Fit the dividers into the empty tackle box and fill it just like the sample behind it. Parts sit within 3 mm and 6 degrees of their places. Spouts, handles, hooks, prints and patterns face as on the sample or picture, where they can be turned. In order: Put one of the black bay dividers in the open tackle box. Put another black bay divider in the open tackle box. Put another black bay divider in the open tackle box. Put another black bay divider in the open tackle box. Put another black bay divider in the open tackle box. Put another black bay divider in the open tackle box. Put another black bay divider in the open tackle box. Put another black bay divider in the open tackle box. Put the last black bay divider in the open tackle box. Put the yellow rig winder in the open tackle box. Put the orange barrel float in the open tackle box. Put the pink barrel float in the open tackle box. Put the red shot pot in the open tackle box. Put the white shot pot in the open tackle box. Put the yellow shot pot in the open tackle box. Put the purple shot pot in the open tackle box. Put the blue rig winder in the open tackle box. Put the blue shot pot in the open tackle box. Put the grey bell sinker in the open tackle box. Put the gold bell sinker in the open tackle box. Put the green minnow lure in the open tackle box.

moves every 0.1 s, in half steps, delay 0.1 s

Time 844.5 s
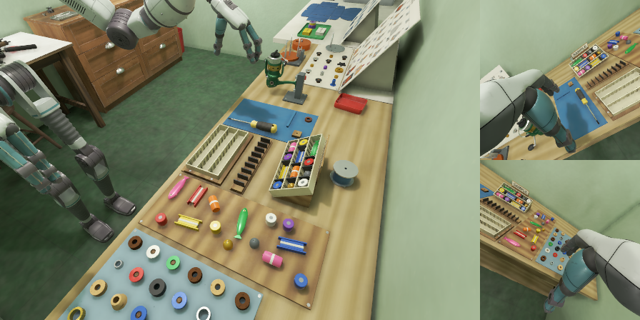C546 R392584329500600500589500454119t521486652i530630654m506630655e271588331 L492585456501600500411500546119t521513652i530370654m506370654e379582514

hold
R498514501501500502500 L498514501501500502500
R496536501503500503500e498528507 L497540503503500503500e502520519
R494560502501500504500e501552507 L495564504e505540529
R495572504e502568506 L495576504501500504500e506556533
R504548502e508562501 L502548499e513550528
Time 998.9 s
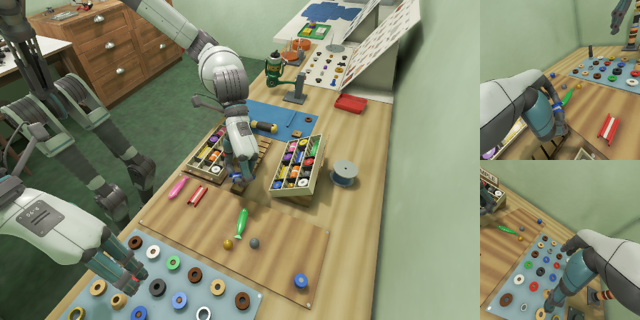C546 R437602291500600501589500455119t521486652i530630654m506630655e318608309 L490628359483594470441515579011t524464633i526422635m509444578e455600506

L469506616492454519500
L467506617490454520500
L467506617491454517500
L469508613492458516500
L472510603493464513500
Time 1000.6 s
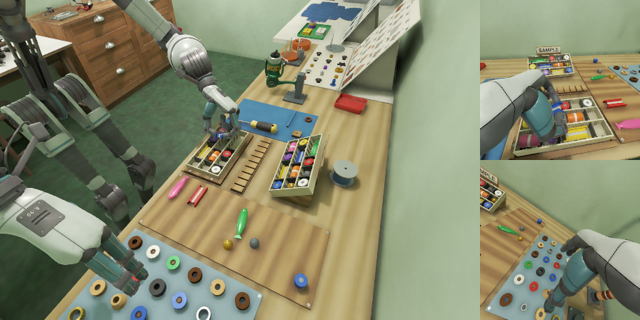C546 R437602291500600500589500455119t521486652i530630654m506630655e318608309 L478630399486585449406504533011t524464633i527422635m509444578e416603541

L498524504
L500524500
L500528500
L500524500
L500516500
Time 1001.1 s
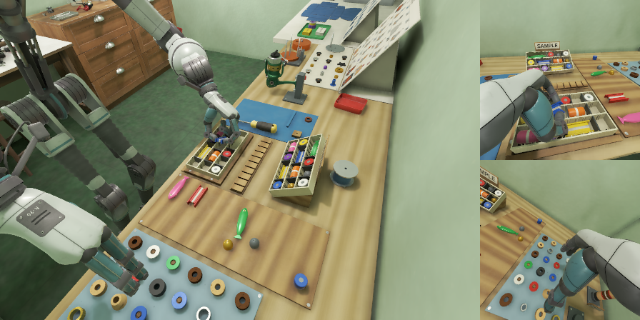C546 R437602291500600500589500455119t521486652i530630654m506630655e318609309 L478637400485585449406505535011t524464633i527422635m509444578e415602542

hold
hold
hold
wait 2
L501498502
hold
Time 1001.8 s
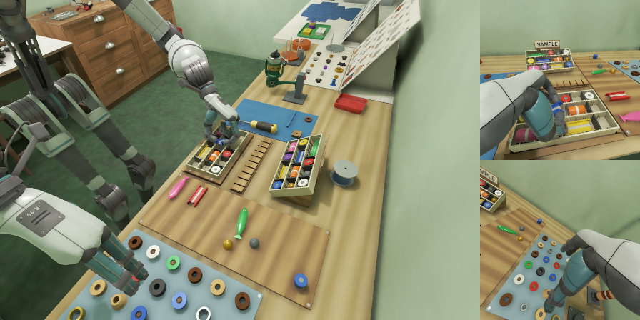C546 R437602291500600500589500455119t521486652i530630654m506630655e318609309 L478638400486585449406505534011t524464633i527422635m509444578e414603542

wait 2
Lt500498499i500503499
Lt500500499i500501500
Lt500501500i500499500
hold
Lt500501500i500499499
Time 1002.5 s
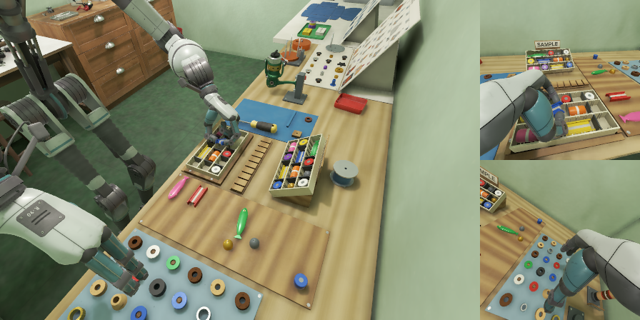C546 R437602291500600500589500455119t521486652i530630654m506630655e318609309 L478638400486585449406505534012t524465633i526421636m509444578e414602542

Lt500502500i500499500
Lt500506501i499495500m500500501
Lt500508501i499492500m500501506
Lt500505500m500500507
Lt500501500i500497500m500500507
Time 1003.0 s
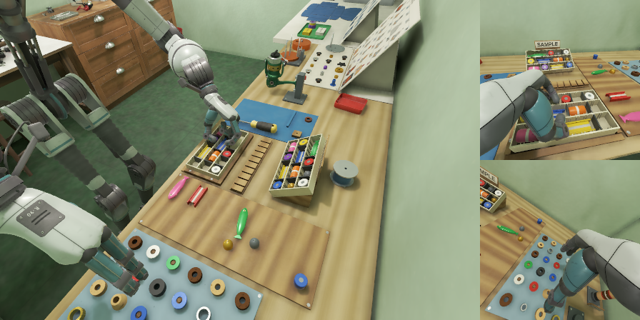C546 R437602291500600500589500455119t521486652i530630654m506630655e318609309 L478638400486585449406505534021t524471634i526416636m509444580e414602542

Lt500498500m500500507
Lm500501506
L502488493502502499500m500501505
L503468485m500501503
L511462453505504496500
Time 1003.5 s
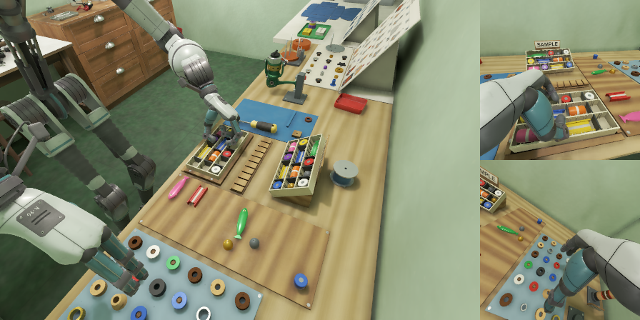C546 R437602291500600500589500455119t521486652i530630654m506630655e318609309 L478637400486585450406505535022t524471634i526412635m509445591e415602542

L522474411511508494500
L529488378514510492500
L532494366517512492500
L531498364517512492500e575528352
L533496364515512490500e570514353
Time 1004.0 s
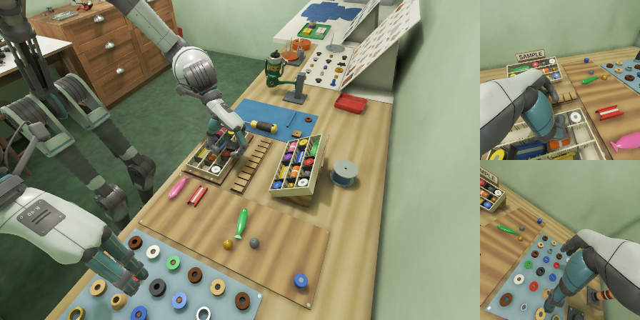C546 R437602291500600500589501455119t521486652i530630654m506630655e318608309 L485632374487591460410506543021t524471634i526413635m509446592e433612509

L535496366514512489500e564504355
L541496368514512489500e563494357
L551498374515512490500e562482362
L560498376515512490500e559468365
L569498380514512489500e555458370
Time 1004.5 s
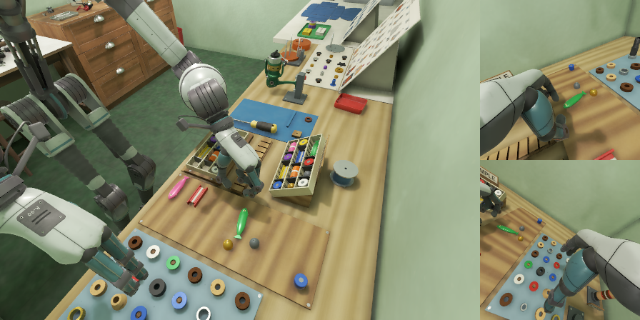C546 R437602291500600500589501455119t521486652i530630654m506630655e318609309 L495631343491596473415507553021t524471634i526413635m509446592e447611479

L573500386514512489500e552450375
L580502391514510489500e548444376
L583500392514510489500e542434375
L582502395513510490500e534426374
L582504397513510490500e525420373
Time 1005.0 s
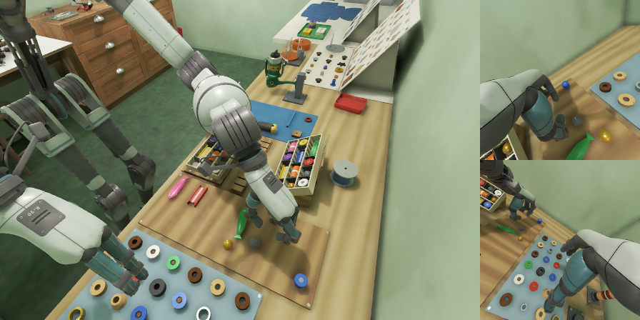C546 R437602291500600500589500455119t521486652i530630654m506630655e318608309 L514631314497599488422505562021t524471634i526413635m509446592e461597445

L569512413511508491500
L547522440507506492500
L527524469503504495500
L511516491
hold
